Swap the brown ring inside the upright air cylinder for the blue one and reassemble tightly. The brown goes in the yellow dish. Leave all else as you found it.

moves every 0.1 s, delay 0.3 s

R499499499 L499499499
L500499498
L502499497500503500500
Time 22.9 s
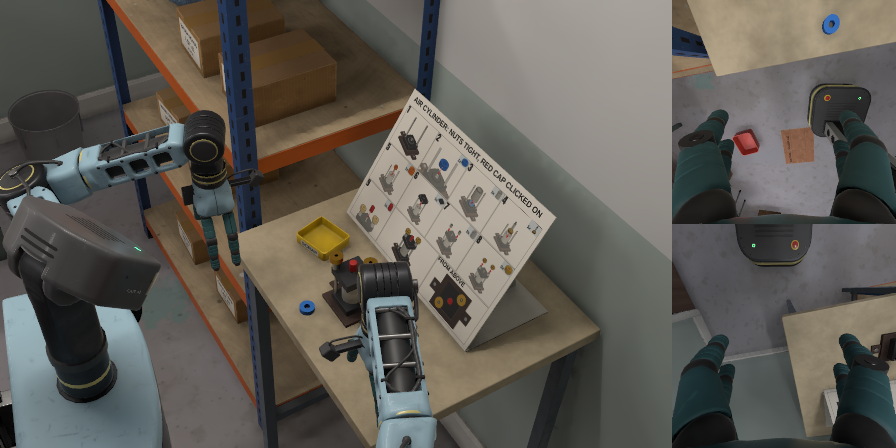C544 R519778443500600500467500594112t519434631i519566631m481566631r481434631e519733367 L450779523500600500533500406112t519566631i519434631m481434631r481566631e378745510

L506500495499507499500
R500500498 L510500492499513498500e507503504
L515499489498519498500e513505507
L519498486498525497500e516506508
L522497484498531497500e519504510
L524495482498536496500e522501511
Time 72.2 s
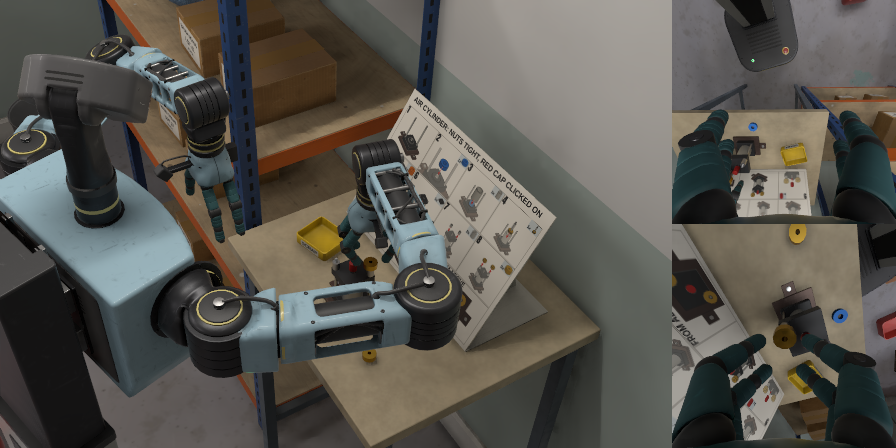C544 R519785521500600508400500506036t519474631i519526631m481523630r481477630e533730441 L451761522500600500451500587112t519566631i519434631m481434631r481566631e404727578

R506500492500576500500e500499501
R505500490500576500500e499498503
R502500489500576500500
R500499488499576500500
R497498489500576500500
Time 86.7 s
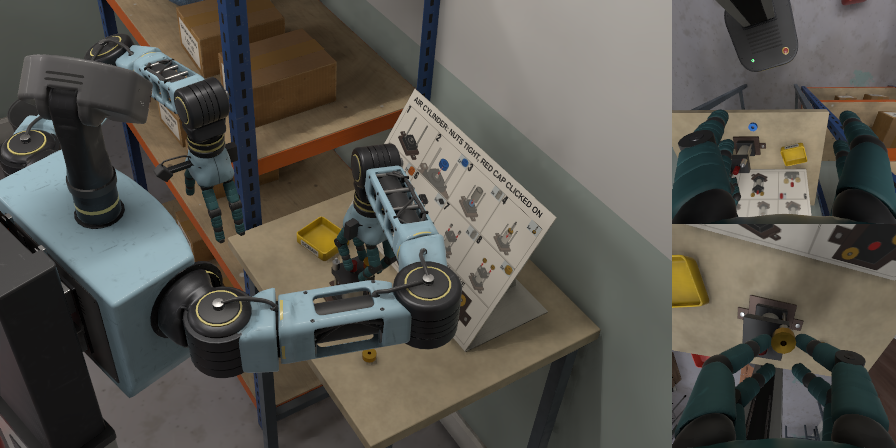C544 R516786513494600495568500427022t519481631i519518632m481515631r481484631e533730441 L451761522500600500451500587112t519566631i519434631m481434631r481566631e404727578

R501499498500485500500i500474488m500488494
R503499497500470500500
R506499496500451500500
R508499496500437500500e500499501
R510499497500428500500e500498501
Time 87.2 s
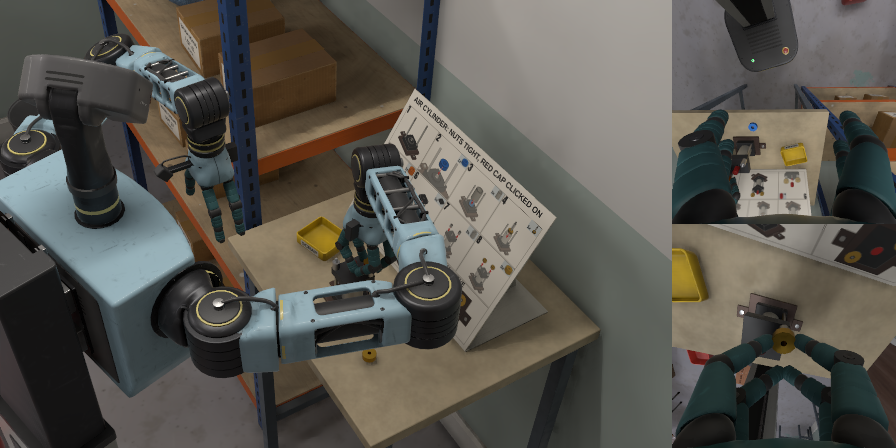C544 R516786513494600494574500433018t519483631i519517631m481505626r481494627e533730441 L451761522500600500451500587112t519566631i519434631m481434631r481566631e404727578

R510499499500425500500e500496501 Le500502500
R510499502500424499500e500498500
R509499504500424500500e500499500
R508499506500424500500e500500500
R507499508500424500500e500499500
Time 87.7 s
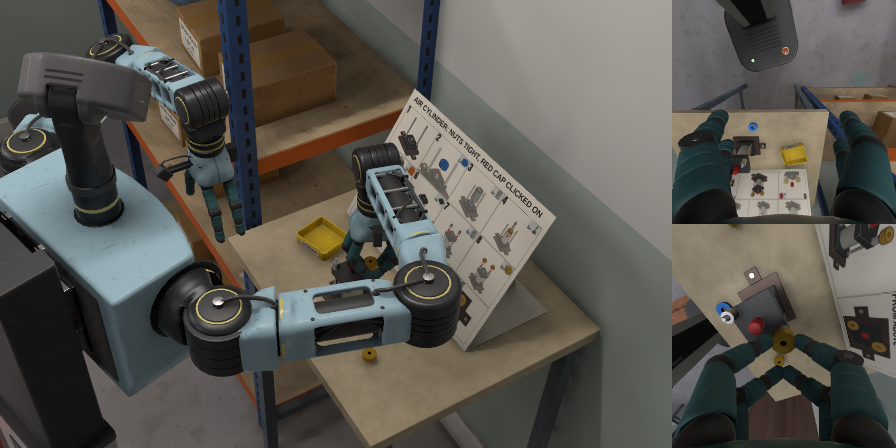C544 R520786512502600492595500531018t519483631i519517631m481505626r481494627e533729441 L451761522500600500451500587112t519566631i519434631m481434631r481566631e404727578

R505499509500424500500e500499500
R502499510500424500500e500499500
R500499510500424500500
R498499510501424500500
R495499510501424500500
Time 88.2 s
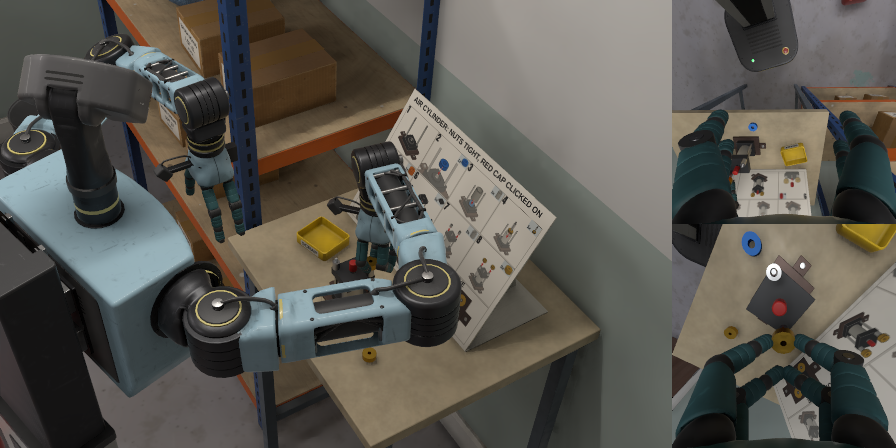C544 R523786515508600498516500599018t519483631i519517631m481505626r481494627e533729441 L451761522500600500451500587112t519566631i519434631m481434631r481566631e404727578

R493499509501424500500e500501499
R491499507500424500500e500500500
R490499505500424500500e500500500
R489499503500424499500e500501500
R488499500500424500500e500502500
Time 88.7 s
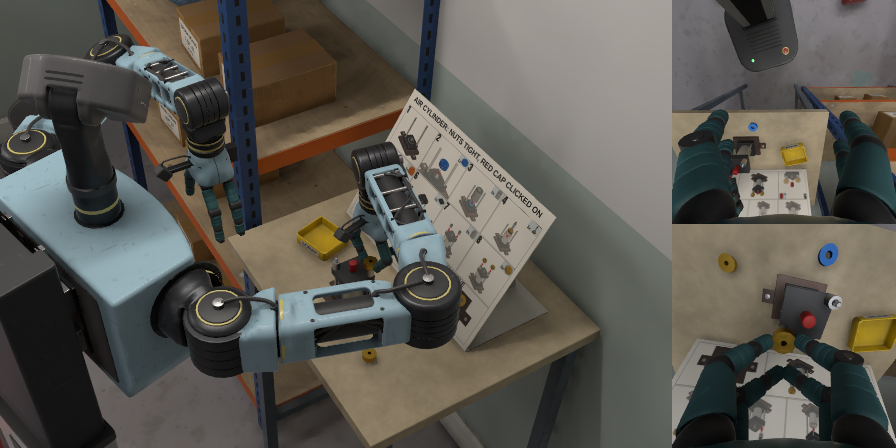C544 R521786520504600507419500559018t519483631i519517631m481505626r481494627e533729441 L451761522500600500451500587112t519566631i519434631m481434631r481566631e404727578

R488499498501424500500e500501499
R489499495500424500500
R490499493500423500500
R491499492500426500500
R494499492500436500500
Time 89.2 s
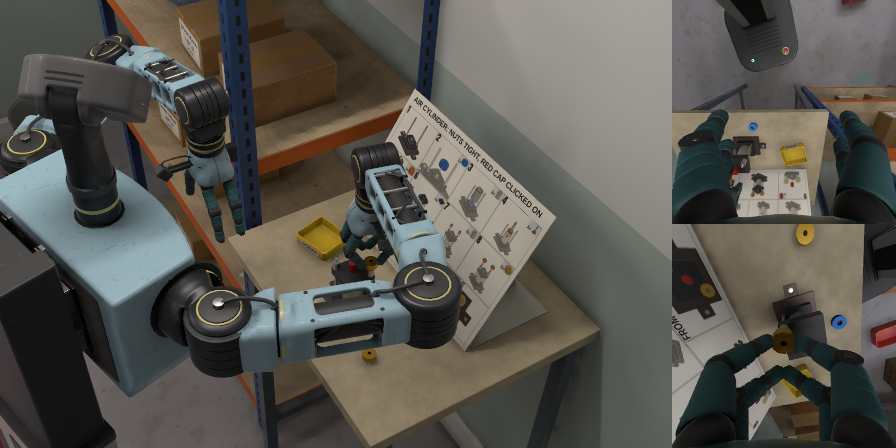C544 R517786520497600508407500464018t519483631i519517631m481505626r481494627e533730441 L451761522500600500451500587112t519566631i519434631m481434631r481566631e404727578

R496499493500450500500e501501501
R497498495500469500500e500499501
R498497497e500498501
R499497499500495500500e500499501
R499496499e500499500
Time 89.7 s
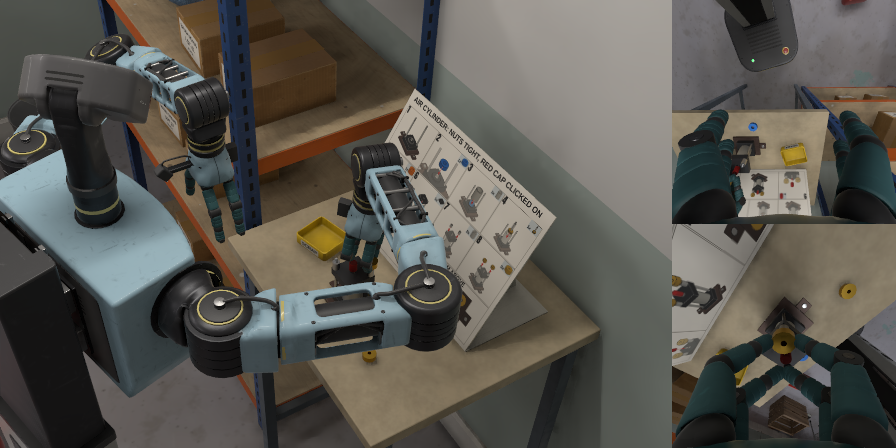C544 R515786517492600502476500403018t519483631i519517631m481505626r481494627e533731441 L451761522500600500451500587112t519566631i519434631m481434631r481566631e404727578

Re500499500
hold
R499499500
hold
hold
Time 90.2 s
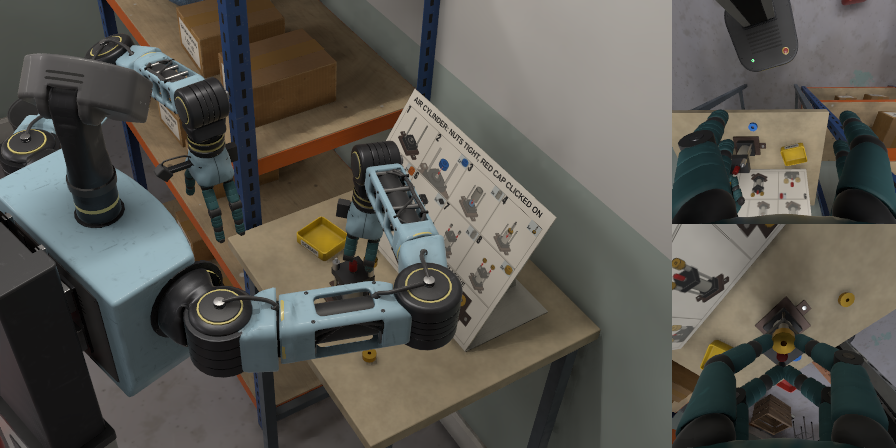C544 R514785517492600501481500402018t519483631i519517631m481505626r481494627e533730441 L451761522500600500451500587112t519566631i519434631m481434631r481566631e404727578

hold
R499494499500501500500
R500488498500502500500
R504483495500507500500
R508483492500511500500
R513490488500517500500
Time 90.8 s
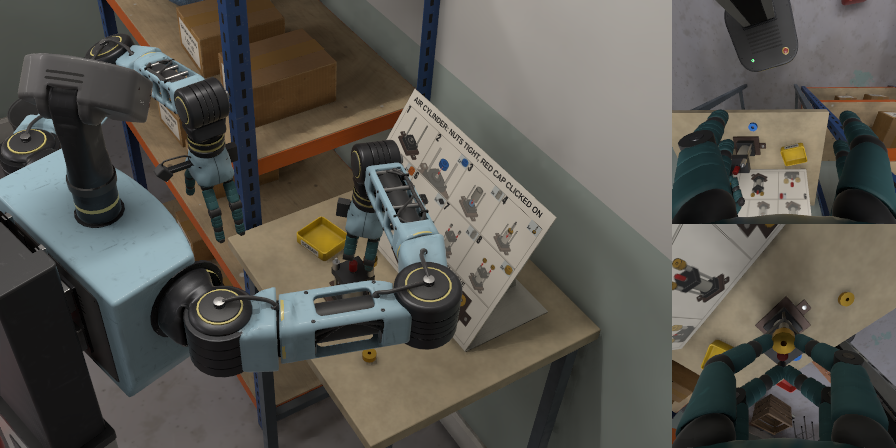C544 R514783517492600502480500402018t519483631i519517631m481505626r481494627e533730441 L451761522500600500451500587112t519566631i519434631m481434631r481566631e404727578

R518499484500521500500
R526509476500526500500
R535517468500530500500
R542522462500534500500e501506457
R546525458499537500500e497506456
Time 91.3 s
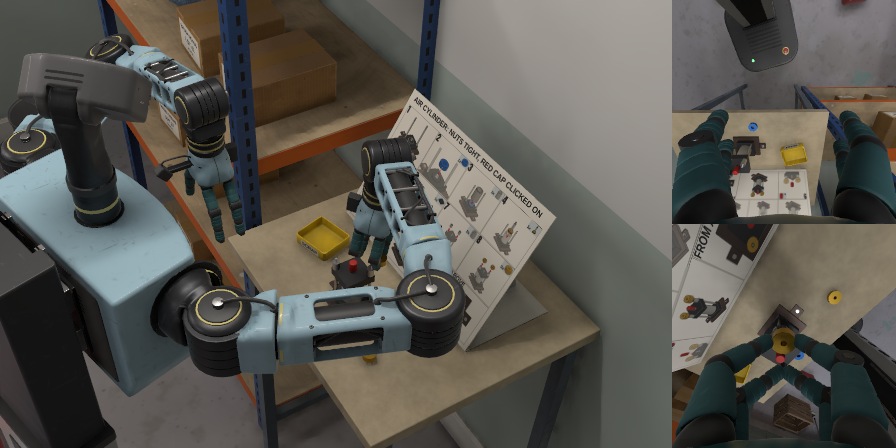C544 R521781512492600504457500410018t519483631i519517631m481505626r481494627e534729434 L451761522500600500451500587112t519566631i519434631m481434631r481566631e404727578

R545531459499542500500e495507459
R542537462499546499500e494509464
R534546469499544499500
R525551477500538499500
R514548486500529499500
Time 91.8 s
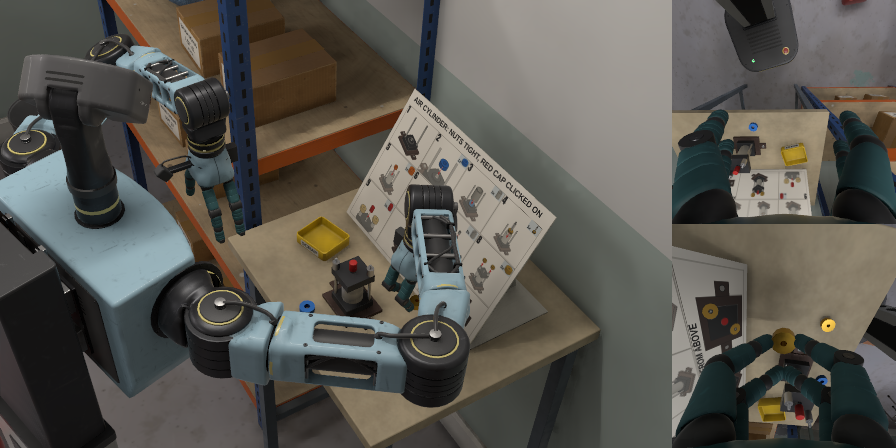C544 R539792496495600507415499447018t519483631i519517631m481505626r481494627e533732416 L451761522500600500451500587112t519566631i519434631m481434631r481566631e404727578

R506541492500521499500
R501529497
R499519499
R498510500
hold
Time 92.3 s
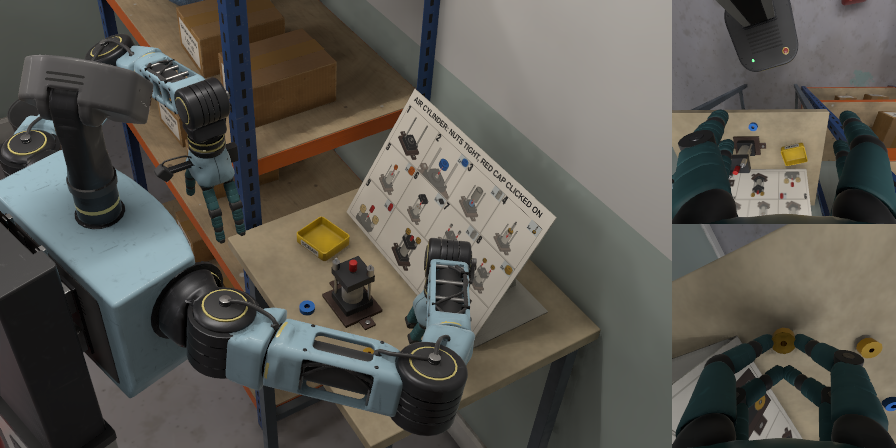C544 R546811489498600508401500486018t519483631i519517631m481505626r481494627e532738412 L451761522500600500451500587112t519566631i519434631m481434631r481566631e404727578

hold
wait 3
R499499501500501500500
hold
hold
hold
